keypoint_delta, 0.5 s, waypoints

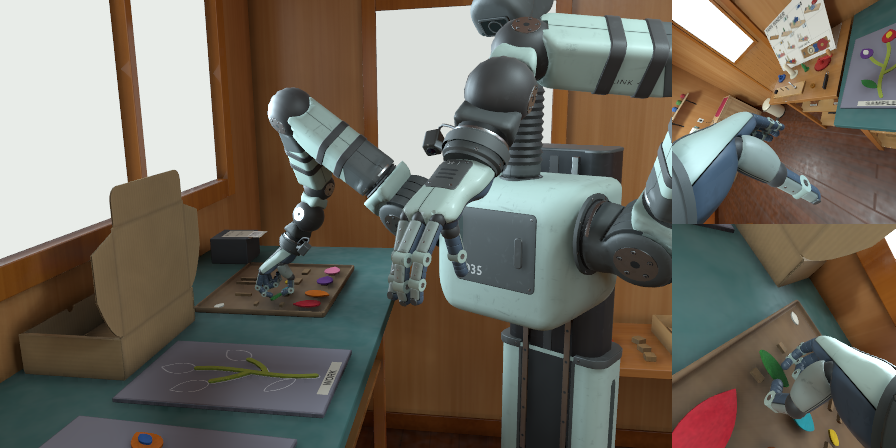R -148 456 1352, 10 99 -1, -99 11 12, 10, tips 14 23 90, 15 54 92, 6 37 56, -8 35 51. L 87 183 585, 0 100 0, 72 0 69, 81, tips 13 10 103, 18 -89 104, 3 -89 105, -11 -90 102. Base. Camera 475, -1 21 98, 100 3 0

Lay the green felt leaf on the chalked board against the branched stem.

R496464392486502525500500495t500501499i500496498m500500500r500500500 L500500500500500500500500500 B500500500
